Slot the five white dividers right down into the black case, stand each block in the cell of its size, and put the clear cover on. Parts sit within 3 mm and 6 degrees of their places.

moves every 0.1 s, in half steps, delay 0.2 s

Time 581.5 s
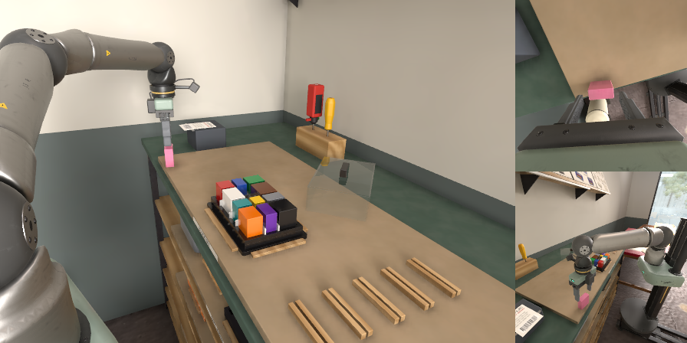C522 R435577486500600500524500403066e404513402

R498518499500500500500
R499512502
R500508500
hold
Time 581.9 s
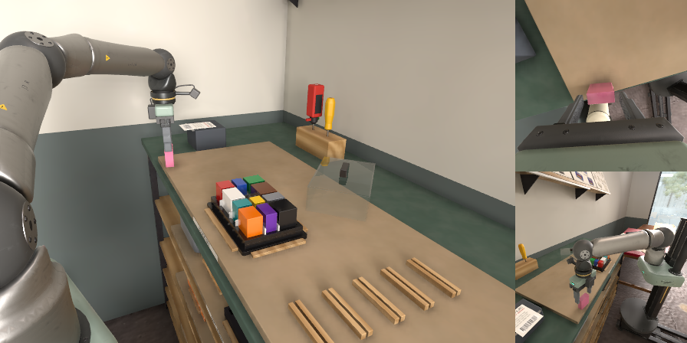C522 R435581486500600500523500403066e403514402

R500500500
R500500500500500500460
R500500500500500500460
R500500500500500500460
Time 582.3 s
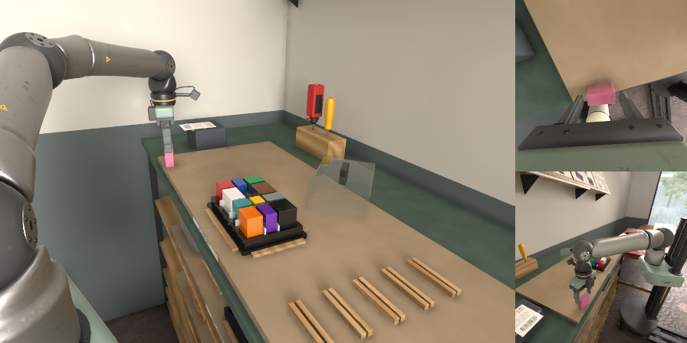C522 R435581486500600500523500403066e403514402

R500500500500500500490
R500500500500500500490
R500500500500500500490
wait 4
R505488494
R513472485500498500500
R531446464500496500500e490460481
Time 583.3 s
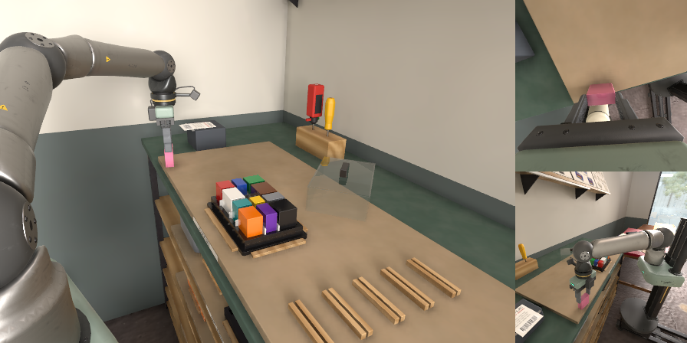C522 R435581486500600500523500403051e403513401

R548426441500496500500e488440468
R562424421500494500500e491428461
R571436411498492499500e495428459
R576462408498492499500e500438463
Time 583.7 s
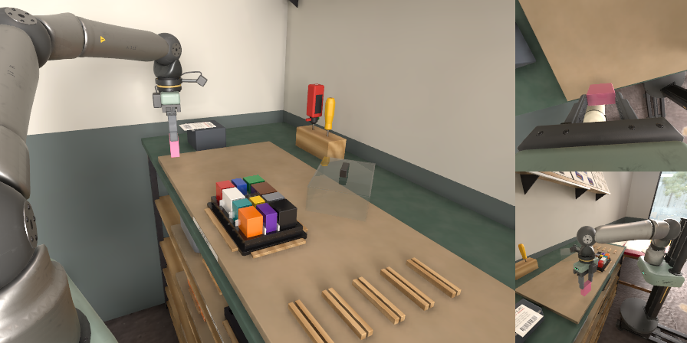C522 R445566474500600501527501404051e400501395

R578486406498494499500e505450467
R576498408498494499500e509458471
R575498406498492499500e514460475
R576498405499492502500e519462477
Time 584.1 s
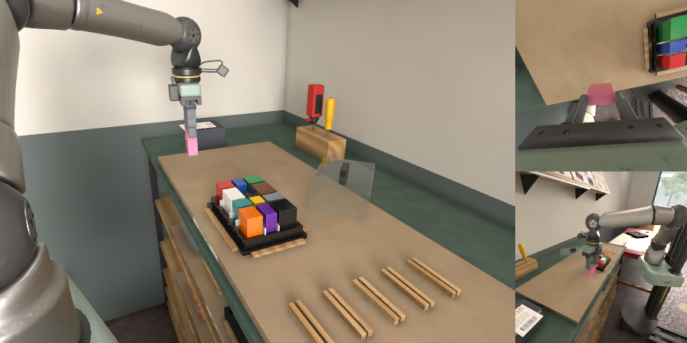C522 R462562453500600501532501405051e401488387

R578500406499492502500
R576500408498492499500
R576498408498492499500e533470480
R574500411498494499500e536474486
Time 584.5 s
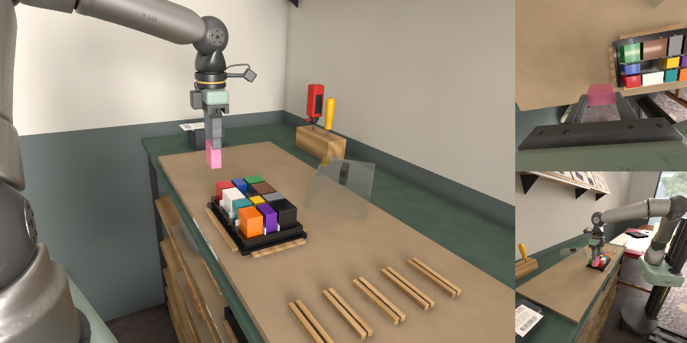C522 R477562435500600501538501407051e405482383

R569500417498494499500e537476487
R553498435500494500500e530482489
R535502456
R518508479
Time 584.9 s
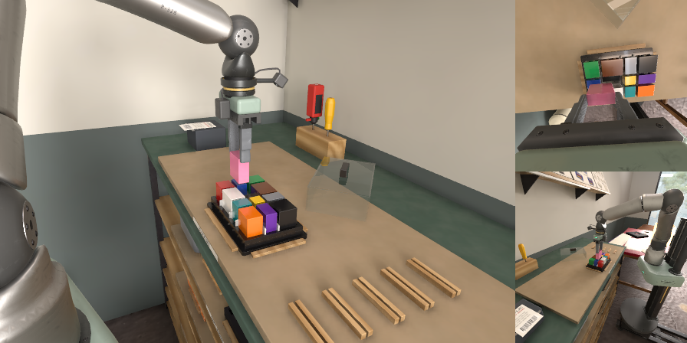C522 R493562414500600501543501410051e415474378

R506512492
hold
R500502500
R500500500
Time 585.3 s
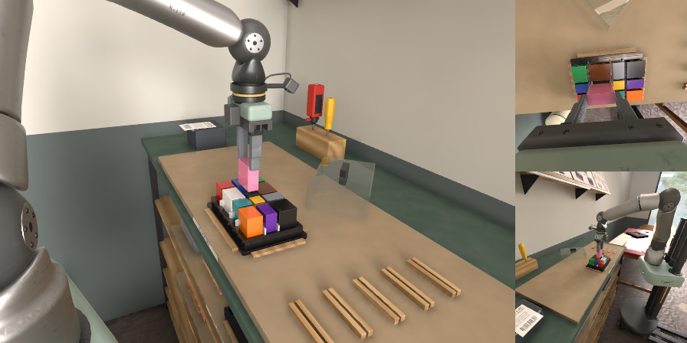C522 R496563411500600500543500410051e417474379

hold
R500502500
R500510500501498498500
R498518499
R497524500
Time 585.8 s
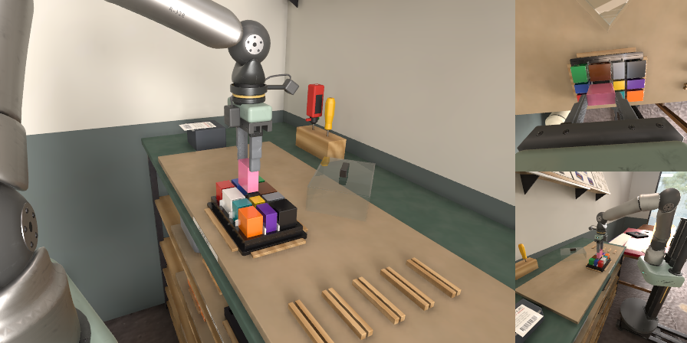C522 R496565411500600501544500410051e417474379

R499528502
R502528501
R500526500
R500522500
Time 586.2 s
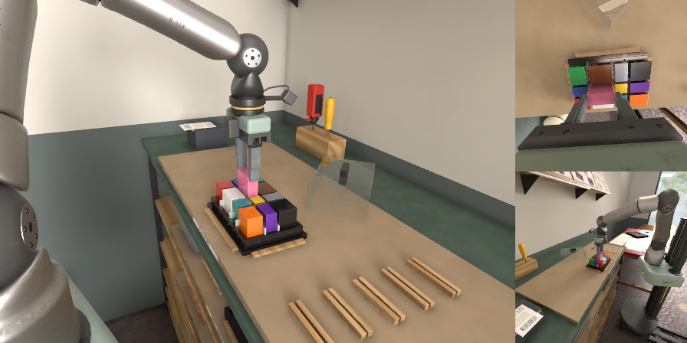C522 R496571411501600501544500410051e418476381

R500518500
R500518500e501510511
R500520500e501510511
R500516500e502506507
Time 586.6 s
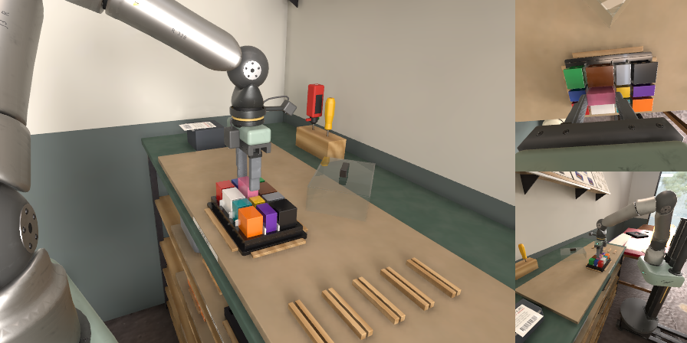C522 R496575411501600501544501410051e418477382

R500508500e502504504
R500504500e502502501
Re502500501
hold
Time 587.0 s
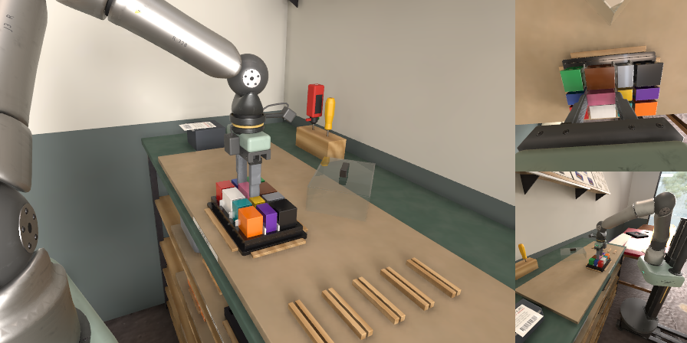C522 R496578411501600501544501410051e419479384

hold
R500500500502500501510
R500500500502500501509
hold
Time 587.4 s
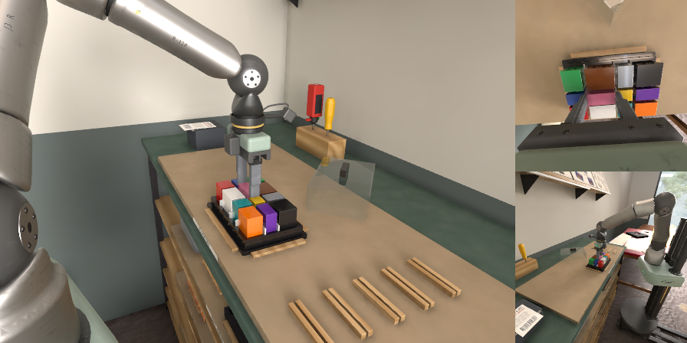C522 R496578411500600501544501410056e419478384

hold
R500498500
R507488504500498500500
R519474508500492500500
R546466521500482500500
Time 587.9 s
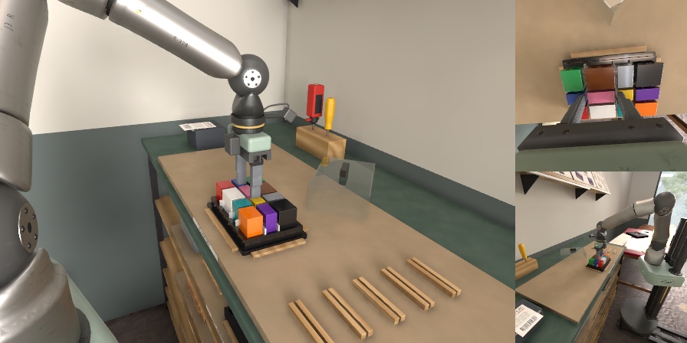C522 R496577411500600501544501410060e419478384

R574464534500472500474e555514518
R595478542498464499500e576530531
R606494548498458499500e595540534
R612500551500456500500e604546529
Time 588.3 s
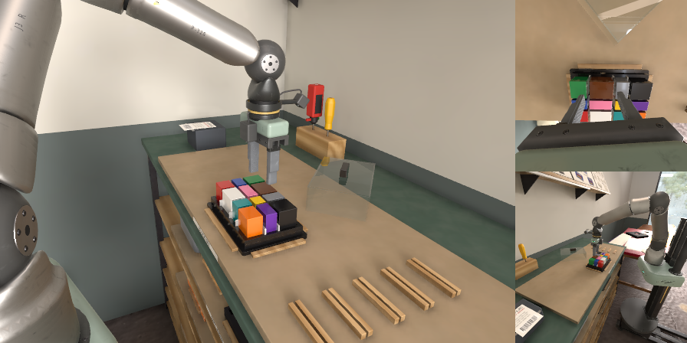C522 R508570417500600501558501419043e431481387

R613502552500458500500e608552524
R612500551501458498500e609558517
R607500550503458500500e610564507
R591502541503464500500
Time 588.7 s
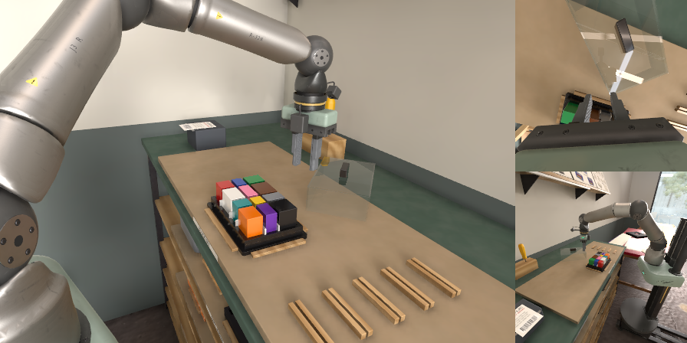C522 R533570428500600499582500442034e455493393

R572502533501472498500
R540500521501484498500
R516500511
R505500504501498498500
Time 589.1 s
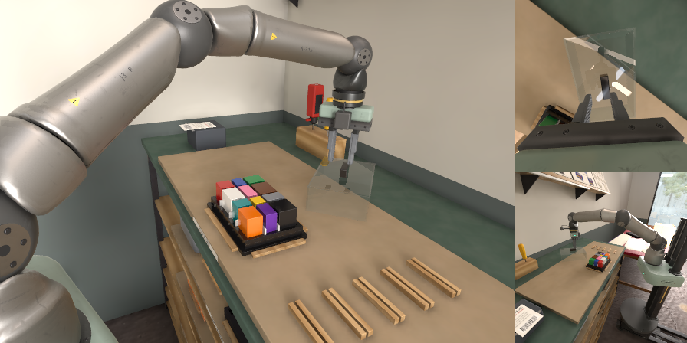C522 R552570436500600500593500464034e473504392

hold
R499500502500500500500
hold
hold
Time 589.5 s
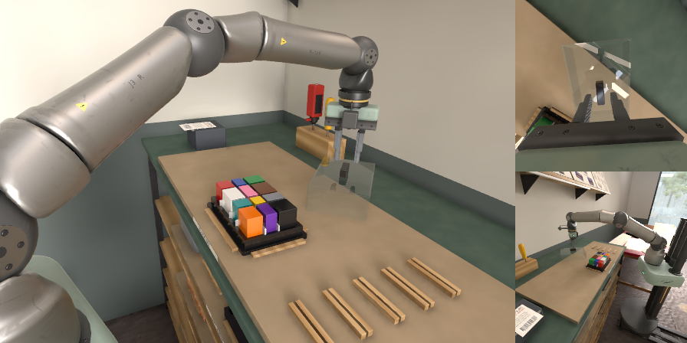C522 R553570437500600500594500466034e474505392

R500514500
R498526499502500501500
R497530500
R498528499
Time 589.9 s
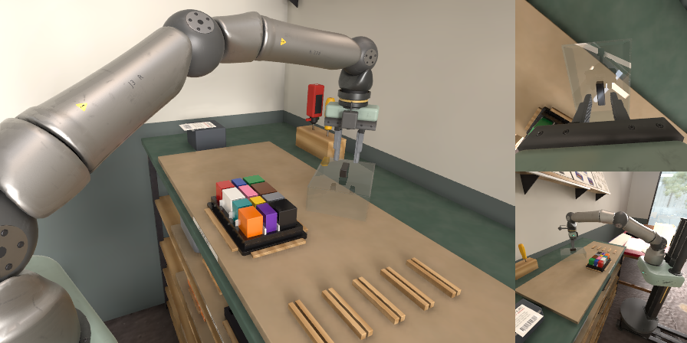C522 R553571437500600500594500466034e474505392

R500520500
hold
R500500500
R500500500500500500466
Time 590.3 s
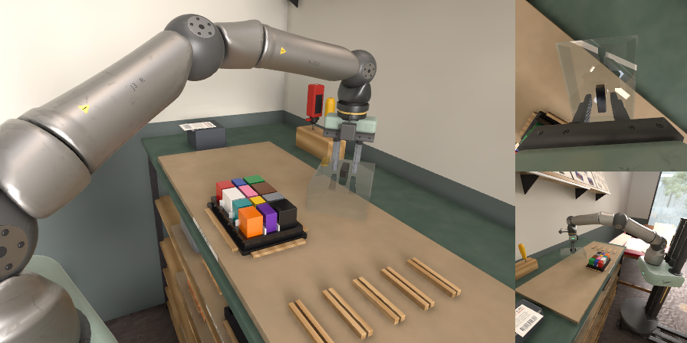C522 R552577437500600501594501466034e474507393

hold
R500502500
hold
hold
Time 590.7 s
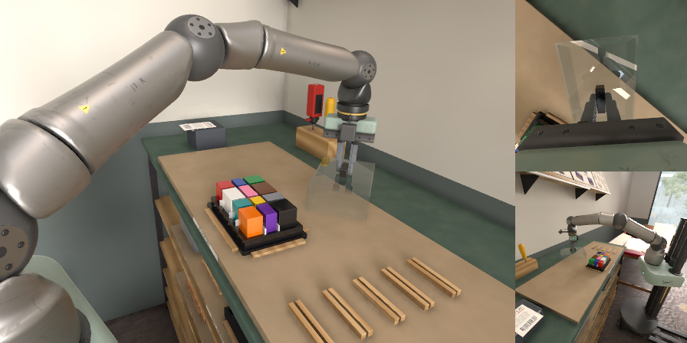C522 R552577437500600501594501466016e474507393

hold
R500490500
R498474499
R488444492500494500500
R473422485500488500500e468452491
R447420470498478499500
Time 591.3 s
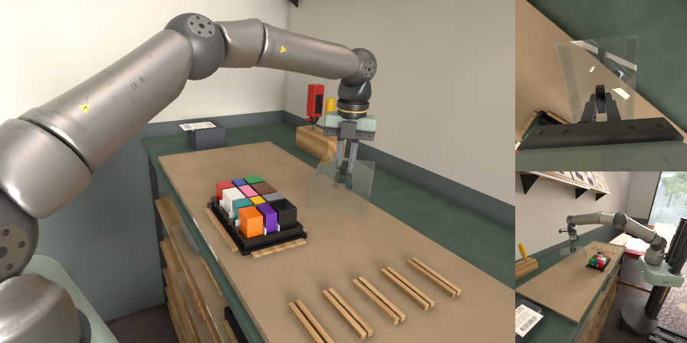C522 R552575436500600501594501466016e474505392

R421436456498466499500
R402462445500458500500
R396486440500456500500e403414457
R393496440499456502500e411422447
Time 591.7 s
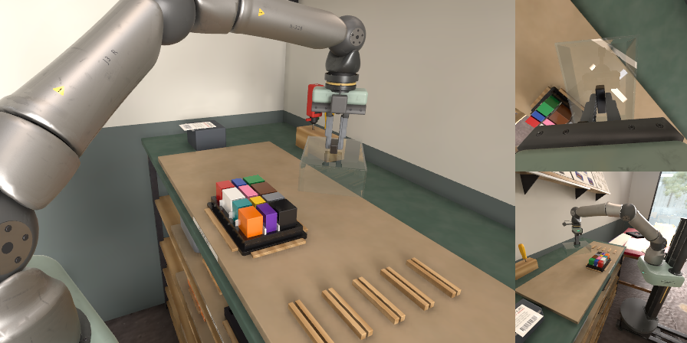C522 R541559430500600501598500483016e461490389

R393498440499454502500e422426434
R396498440500454500500e433430424
R401498444498458499500
R423500455497468500500
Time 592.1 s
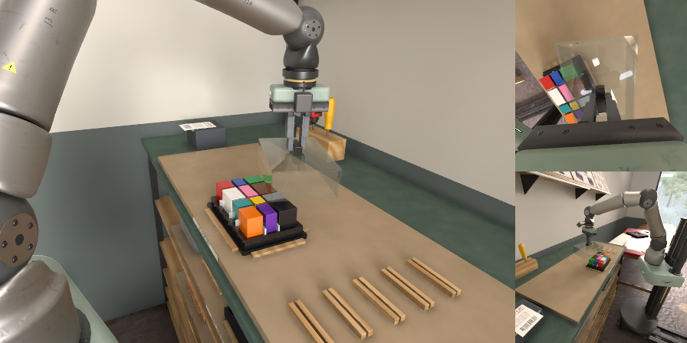C522 R515558415500600501598500522016e437467372

R448500469499478502500
R473504485499488502500
R490506494500496500500
hold
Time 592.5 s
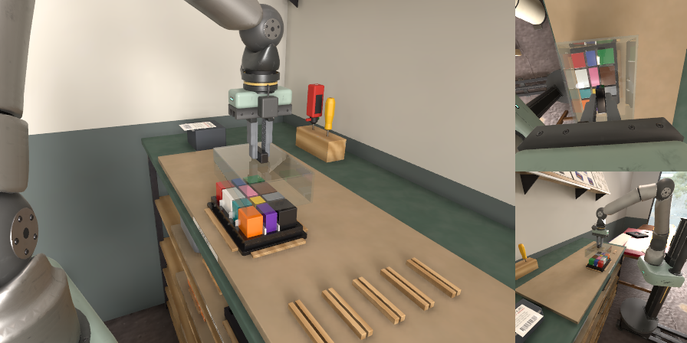C522 R499558407500600501591500542016e432460360

R500500500
hold
hold
R499510502
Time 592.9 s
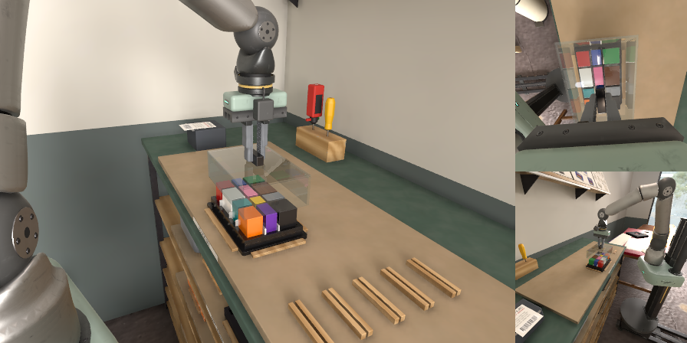C522 R499559407500600501590500543016e432460360

R499522502499498502500
R499532502
R500538500
R500536500e500514524
